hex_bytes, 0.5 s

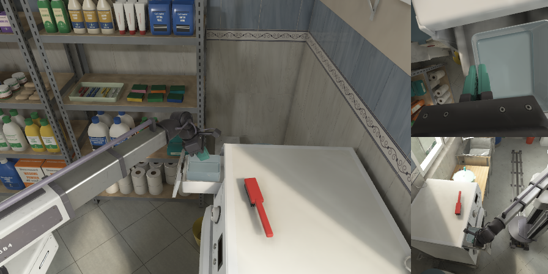R -3 741 838, 44 90 -2, -4 0 -100, 2. Base. Camera 1869, 0 61 79, 100 0 0

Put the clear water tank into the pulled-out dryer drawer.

73A7FE9967F68337FEFFC800800800
